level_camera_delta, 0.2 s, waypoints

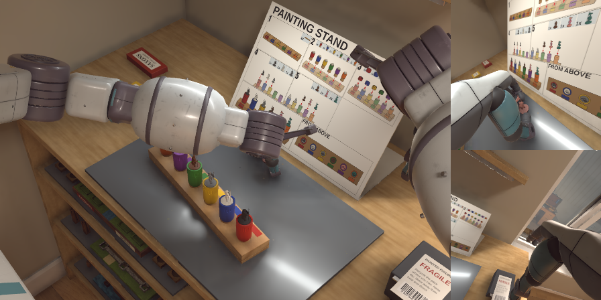R 325 597 622, 9 99 9, 82 -12 56, 119, tips 21 -14 152, 30 130 154, 6 130 155. L 103 989 980, 19 98 9, 30 3 -95, 20, tips 25 -30 133, 26 -87 135, 9 -54 93. Camera 997, 0 70 72, 100 0 0

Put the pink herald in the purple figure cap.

R500500501t500500500i500500500m500500500 L500500501500500500492t499494500i500507500m500499499
